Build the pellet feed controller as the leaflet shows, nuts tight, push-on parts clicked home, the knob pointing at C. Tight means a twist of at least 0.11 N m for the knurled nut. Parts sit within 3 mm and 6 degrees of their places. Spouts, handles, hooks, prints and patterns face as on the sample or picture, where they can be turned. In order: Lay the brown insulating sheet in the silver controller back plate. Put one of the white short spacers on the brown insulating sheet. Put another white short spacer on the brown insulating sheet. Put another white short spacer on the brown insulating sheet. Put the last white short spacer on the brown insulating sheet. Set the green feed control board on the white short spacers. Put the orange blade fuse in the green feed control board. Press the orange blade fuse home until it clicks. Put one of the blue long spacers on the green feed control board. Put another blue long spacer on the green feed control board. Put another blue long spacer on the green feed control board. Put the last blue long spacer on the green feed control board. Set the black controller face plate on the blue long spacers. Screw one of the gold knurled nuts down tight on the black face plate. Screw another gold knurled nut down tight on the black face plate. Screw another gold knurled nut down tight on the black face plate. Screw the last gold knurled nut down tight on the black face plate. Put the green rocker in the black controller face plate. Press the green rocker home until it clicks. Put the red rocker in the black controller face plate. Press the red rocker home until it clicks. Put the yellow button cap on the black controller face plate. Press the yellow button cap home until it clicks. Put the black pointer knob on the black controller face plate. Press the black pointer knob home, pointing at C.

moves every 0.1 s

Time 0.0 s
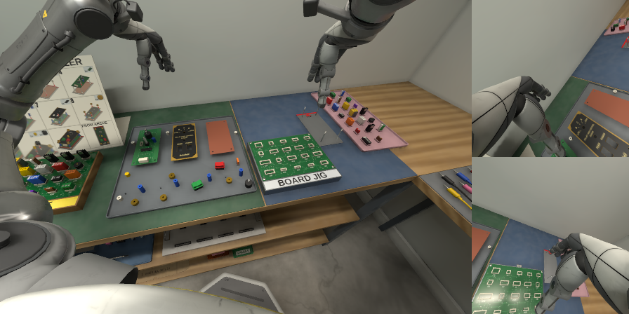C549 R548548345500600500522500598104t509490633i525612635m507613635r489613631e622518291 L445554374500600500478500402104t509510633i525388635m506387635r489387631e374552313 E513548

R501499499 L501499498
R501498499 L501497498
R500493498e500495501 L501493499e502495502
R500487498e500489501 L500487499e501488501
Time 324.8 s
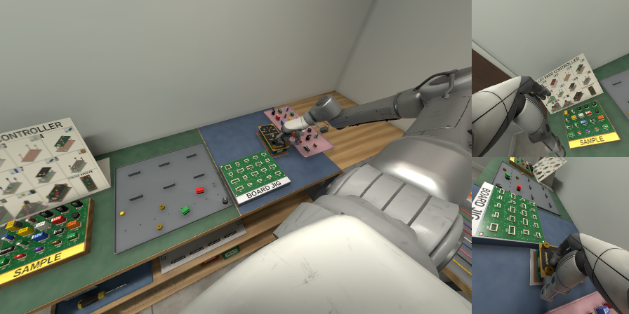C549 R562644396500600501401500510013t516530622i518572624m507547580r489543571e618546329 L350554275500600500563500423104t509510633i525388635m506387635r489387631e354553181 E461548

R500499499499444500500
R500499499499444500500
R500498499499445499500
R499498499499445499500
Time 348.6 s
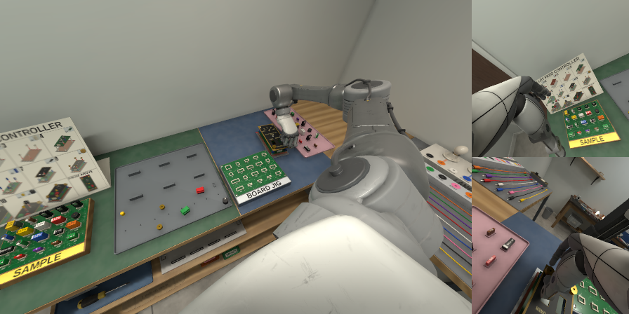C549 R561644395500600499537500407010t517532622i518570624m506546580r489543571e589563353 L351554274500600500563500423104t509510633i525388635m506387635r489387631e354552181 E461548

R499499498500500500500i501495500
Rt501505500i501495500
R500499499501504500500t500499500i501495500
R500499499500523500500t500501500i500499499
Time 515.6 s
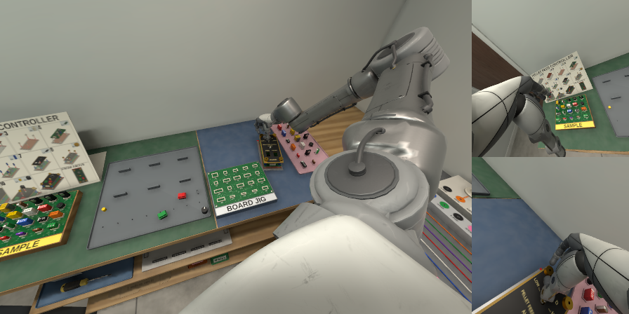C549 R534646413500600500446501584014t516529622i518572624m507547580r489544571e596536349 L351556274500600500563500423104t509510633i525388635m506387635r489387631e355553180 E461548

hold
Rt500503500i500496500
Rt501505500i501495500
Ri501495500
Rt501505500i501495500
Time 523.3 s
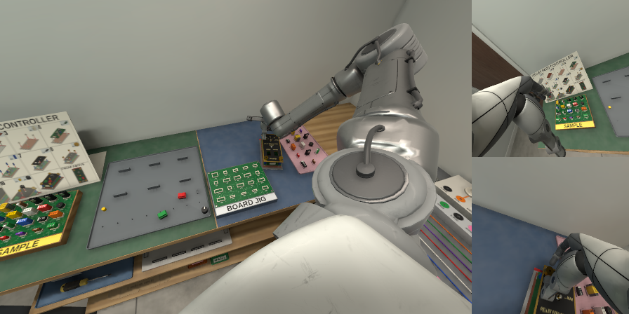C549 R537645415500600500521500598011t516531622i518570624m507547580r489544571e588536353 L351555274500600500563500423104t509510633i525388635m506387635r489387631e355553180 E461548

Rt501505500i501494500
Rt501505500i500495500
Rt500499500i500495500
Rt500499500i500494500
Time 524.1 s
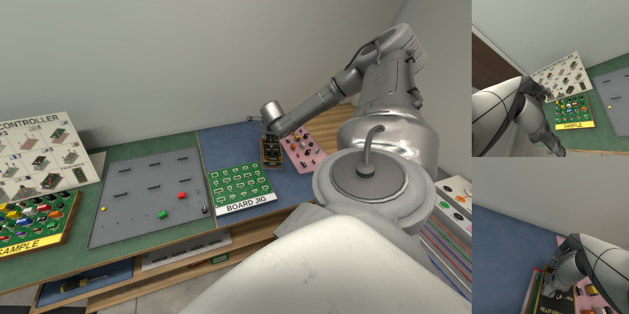C549 R537645415500600500521500598003t517535622i519563623m507547577r489544568e588536353 L351555274500600500563500423104t509510633i525388635m506387635r489387631e355553180 E461548

Rt504533484m500500497r500500497
Rt504533484m500500497r500500497
Rt504533484m500500497r500500497
R500499499500503500500t504533484m500500497r500501497
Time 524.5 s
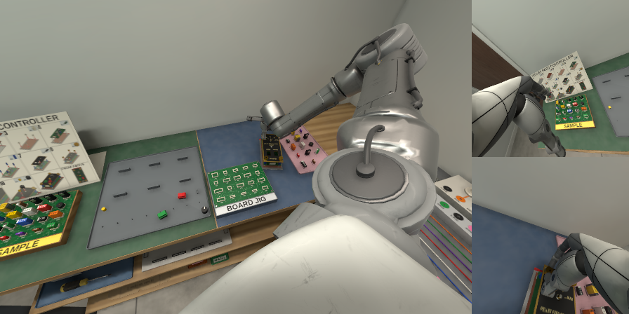C549 R537645415500600500522500598003t517535622i519563623m507547573r489544565e588536353 L351555274500600500563500423104t509510633i525388635m506387635r489387631e355553180 E461548

R500499498500513500500t504533484m500500497r500501497
R500499498500524500500t504533484m500500497r500501497e480501511
R499499498500529500500t504533484m500500497
R499499498500531499500t504533484m500501497r500501498
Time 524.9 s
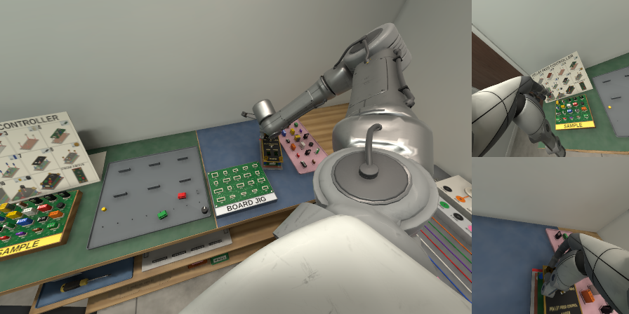C549 R537645414499600500553501585003t517535622i519563623m507547569r489545561e583536356 L351555274500600500563500423104t509510633i525388635m506387635r489387631e355553180 E461548

R500499498500531499500t504533484
R500499499500529500500t504533484m500502499r500502499
R500499499500519500500t504533484
Rt504533484
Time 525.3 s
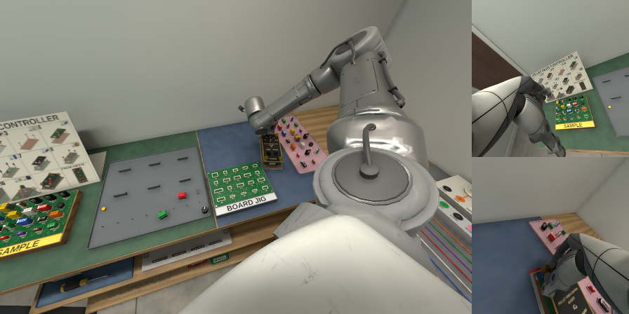C549 R537645414499600500578501563004t517535622i519563623m507549568r489547560e576538360 L351555274500600500563500423104t509510633i525388635m506387635r489387631e355553180 E461548

R499499500500502499500t503533484
Rt503533484
Rt503533484
Rt503526489i505478487
Rt501509497i502492496
Rt500499500i500500501
Ri500501500
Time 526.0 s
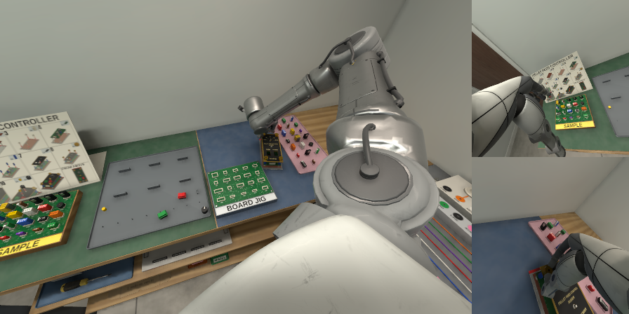C549 R537645414500600500578500563007t517533622i519564624m507549568r489547560e575538360 L351555274500600500563500423104t509510633i525388635m506387635r489387631e355553180 E461548

Rt500499500
Ri500500499
Rt500498499i500502499
Rt499494500i499507500m500499503r500499503
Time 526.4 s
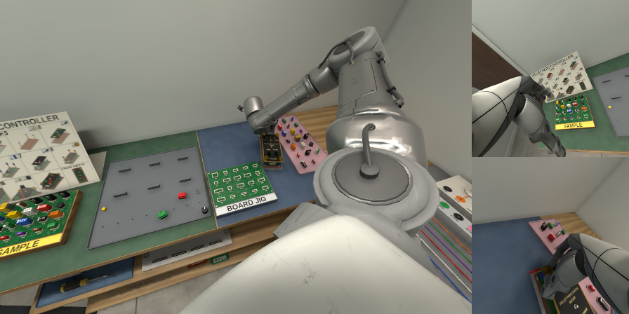C549 R537645414500600500578500562010t517532622i519567623m507549568r489547560e575538360 L351555274500600500563500423104t509510633i525388635m506387635r489387631e355553180 E461548

Rt499494500i499508500m500498507r500497506
Rt499497500i499506500m500498508r500497507
Rt500501500i500501500m500499508r500498507
R500495499m500500505r500499505
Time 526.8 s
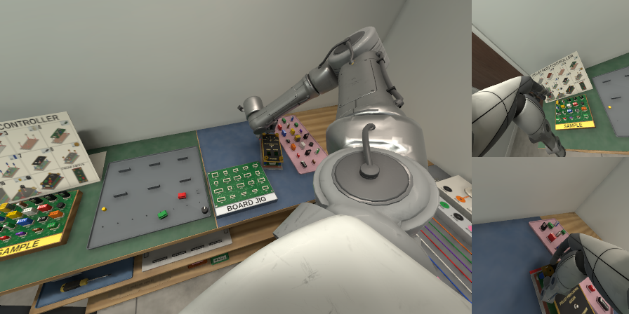C549 R537645414500600500578500562015t516528622i518573623m507547577r489544569e575538360 L351555274500600500563500423104t509510633i525388635m506387635r489387631e355553180 E461548

R501491499m500500504
R501486499r500500502
R500483499e502491498
R500480499e501489498
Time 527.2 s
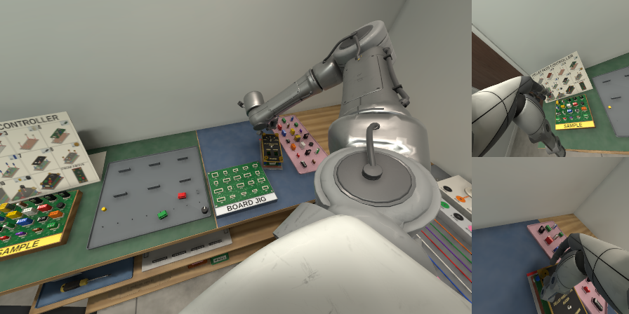C549 R537639414500600500578500562014t516529622i518572623m507547580r489543571e577535359 L351555274500600500563500423104t509510633i525388635m506387635r489387631e355553180 E461548

R500480499
R501487499
R501495499
hold
hold
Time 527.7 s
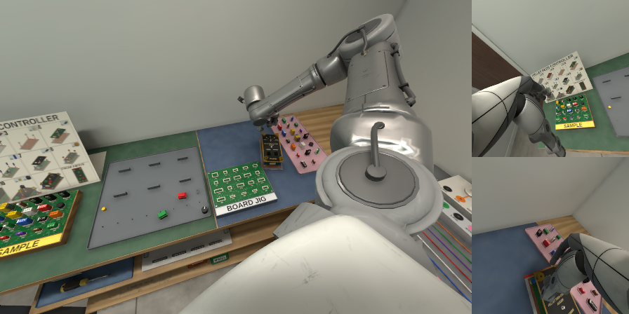C549 R537635414500600500578500562014t516529622i518572623m507547580r489543571e578532358 L351555274500600500563500423104t509510633i525388635m506387635r489387631e355553180 E461548

Rt500499501i500502502
Rt498493507i498510508
Rt496480512i498525512
Rt494467510i499530509
Rt495470504i501525503
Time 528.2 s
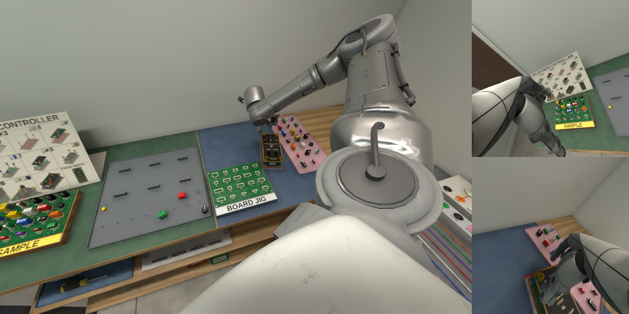C549 R537635414500600500578500562044t512511634i516596635m507547580r489543571e578532358 L351555274500600500563500423104t509510633i525388635m506387635r489387631e355553180 E461548

Ri501516499
Rt499491499
hold
Rt500498500
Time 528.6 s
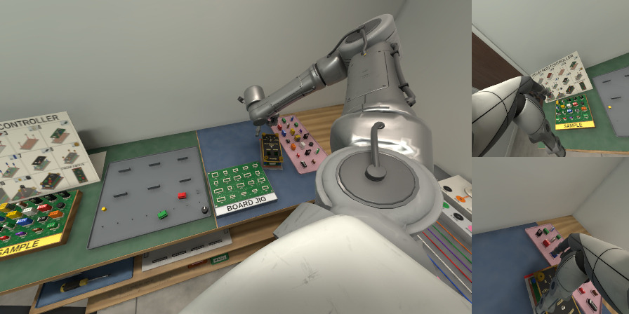C549 R537635414500600500578500562073t509490633i517612634m507547580r489543571e578532358 L351555274500600500563500423104t509510633i525388635m506387635r489387631e355553180 E461548

hold
R493499495500495500500t501505501i500497501
R481499488500487500500t501508501i499493501
R471499482501479500500t502511500i500490501
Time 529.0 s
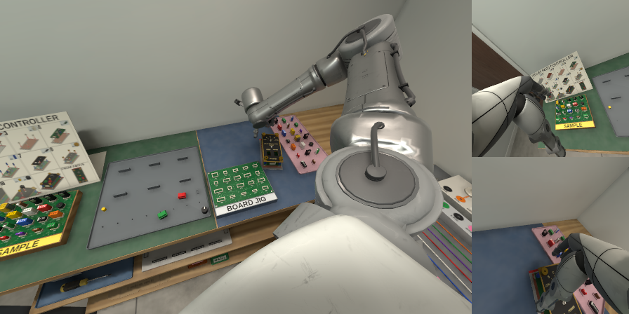C549 R531635411500600500569500572064t510496634i516607636m507547580r489543571e578533358 L351555274500600500563500423104t509510633i525388635m506387635r489387631e355553180 E461548

R465499478501474500500t502510500i500490500
R463499476500473500500t501509500i500490500e496499502
R463499476500472501500t502509500i500490500e495499502
R463499476500472501500t502510500i500489500e496501502
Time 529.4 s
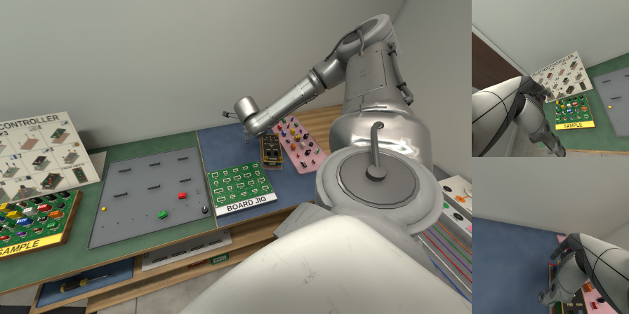C549 R516635402501600501535499594046t512508634i516594636m507547580r489543571e577533359 L351555274500600500563500423104t509510633i525388635m506387635r489387631e355553180 E461548

R463499475500472501500t502510500i500489500e493503503
R463499474500472501500t502510500i500489500
R464499473500472501500t502510500i500489500
R465500473500472501500t501508500i500493500
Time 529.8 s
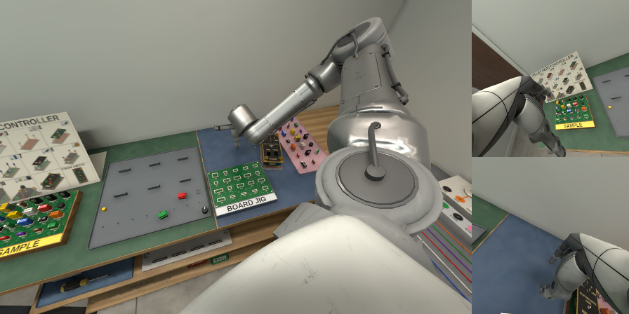C549 R500635391500600501494499600027t514520634i516580636m507547580r489543571e575534360 L351556274500600500563500423104t509510633i525388635m506387635r489387631e355553180 E461548

R465499472499472501500t501507500i500495500e489501504
R465499471499472500500t499497500i500497500
R465499471500472501500t500503499i501491498m500500499r500500499
R466499470500472501500t500501500i500498500m499500500r500500501
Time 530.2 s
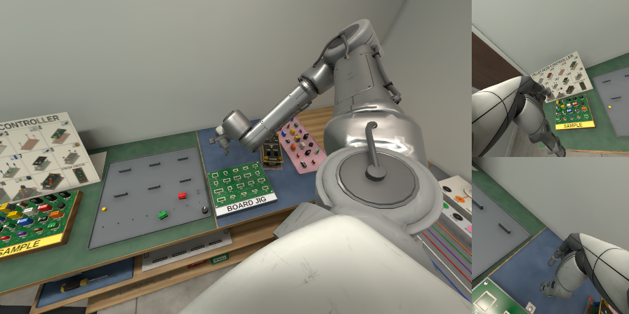C549 R485636379500600501454499589021t514523634i517573635m507547580r489543571e571535362 L351556274500600500563500423104t509510633i525388635m506387635r489387631e355553180 E461548

R467499469500472501500t500501500i500499500r500500501e486501505
R467499468500472501500t500505499i500496499m500500499r500500499
R467499467499472501500t500501500i499501500m500500501r500500499
R468499467499472501500t500502500i500499500
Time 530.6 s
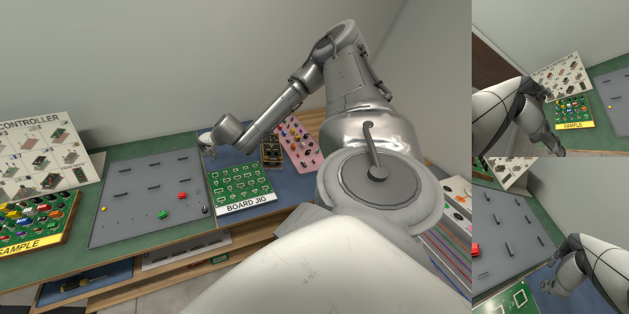C549 R470635365500600501422499563017t515526634i517573635m507547580r489543571e564536364 L351555274500600500563500423104t509510633i525388635m506387635r489387631e355553180 E461548

R469499466500472501500t500505499i500496499m500500499r500500499e477499506
R470499464500472501500t500500501i500502500m500501500r500500501e470498505
R470499463499472500500
R470499462499472500500i499504501
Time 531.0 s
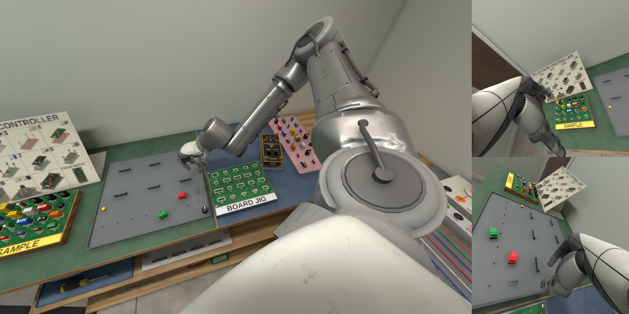C549 R457635350499600500403499526018t515526634i517575635m507547580r489543571e553535366 L351555274500600500563500423104t509510633i525388635m506387635r489387631e355553180 E461548

R471499462499472501500t500499500
R472499461499472501500
R473499460500472501500
R473499458500472501500
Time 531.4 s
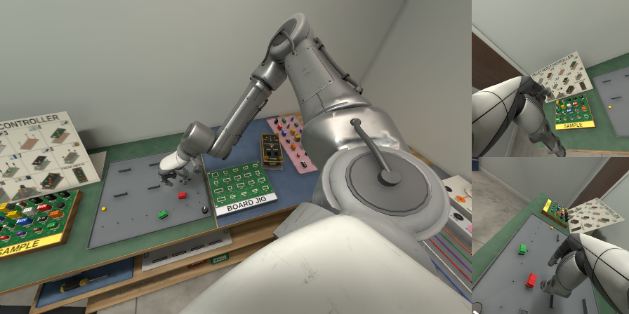C549 R445635333499600500401499484019t515526634i516575635m507547580r489543572e538533366 L351555274500600500563500423104t509510633i525388635m506387635r489387631e355553180 E461548

R473499457499472500500
R476502458499474500500
R478508463500476500500
R484515472500482500500
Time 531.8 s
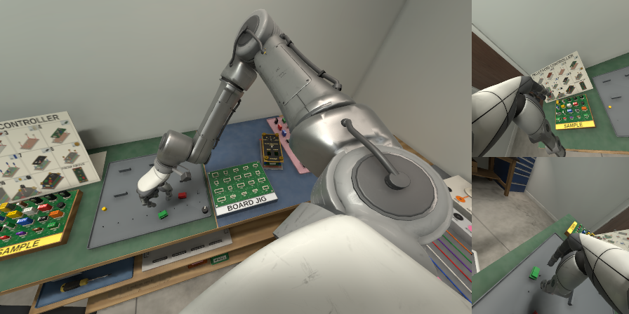C549 R434638316499600500414499448019t515526634i516575635m507547580r489543572e517531363 L351555274500600500563500423104t509510633i525388635m506387635r489387631e355553180 E461548

R492520484499490501500
R498517493499496501500
R502509498
hold
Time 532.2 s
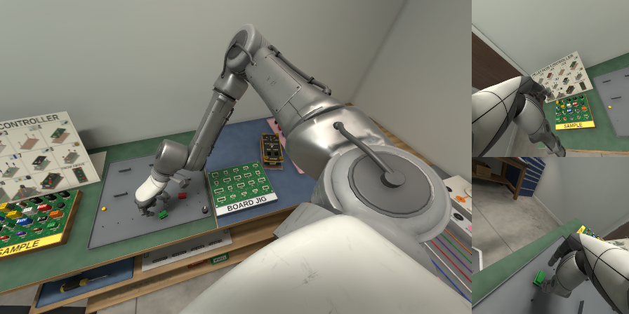C549 R433644313499600498418498443019t515526634i516575635m507547580r489543572e511537362 L351555274500600500563500423104t509510633i525388635m506387635r489387631e355553180 E461548

hold
hold
R501506501
R501513501500499500500
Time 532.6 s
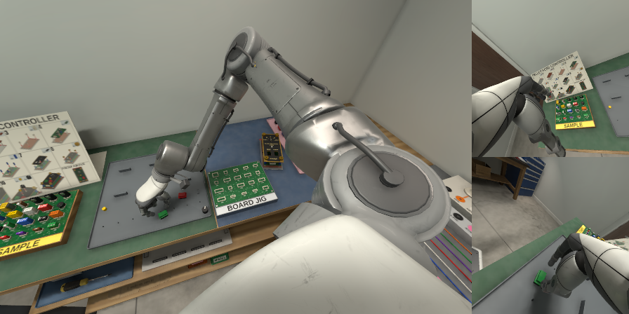C549 R433646314499600499418498443019t515526634i516575635m507547580r489543572e511539363 L351555274500600500563500423104t509510633i525388635m506387635r489387631e355553180 E461548

R502514500
R502512500
R501509500
R501507500
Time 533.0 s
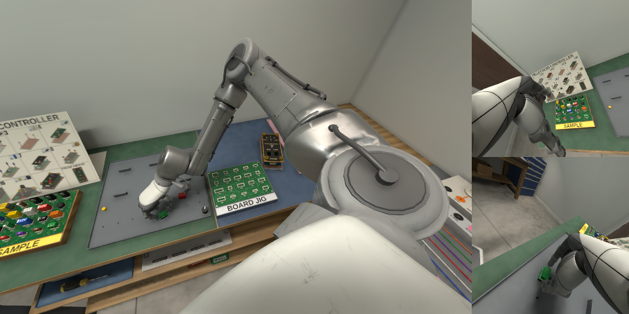C549 R433651313499600498418498443019t515526634i516575635m507547580r489543572e510544363 L351555274500600500563500423104t509510633i525388635m506387635r489387631e355553180 E461548

R501503500501500501500
hold
hold
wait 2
R502500500
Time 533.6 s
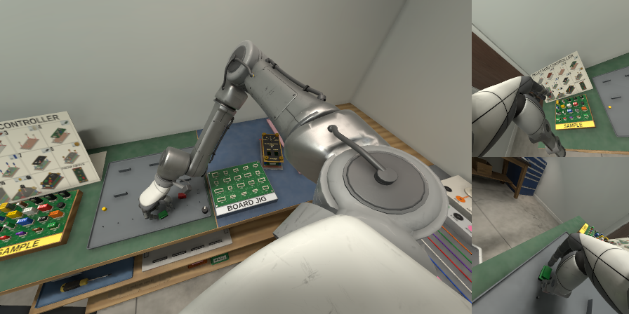C549 R433651313498600499418498443019t515526634i516575635m507547580r489543572e511545363 L351555274500600500563500423104t509510633i525388635m506387635r489387631e355553180 E461548

R503500500
hold
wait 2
Rt501504500i500497500
Rt501505500i500495500
